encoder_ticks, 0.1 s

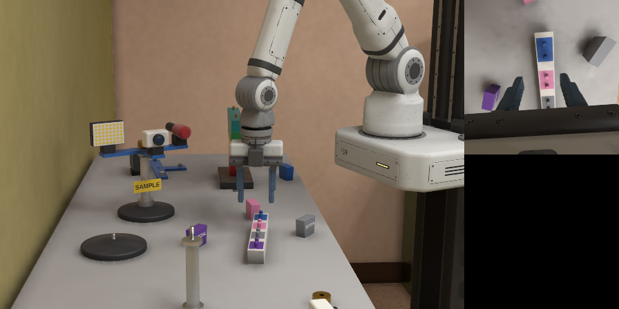R joints -12 35 122 -1 23 133, 487 92 92, -1 -1 -100, -87 50 0, 54. Torso joints 548. Base. Camera 1187 1431 533, -42 -88 -22, -90 43 0
1908,2448,3439,2041,2311,3559,54,548,0,0,2048

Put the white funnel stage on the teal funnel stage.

1857,2490,3383,2042,2325,3613,54,548,0,0,2048
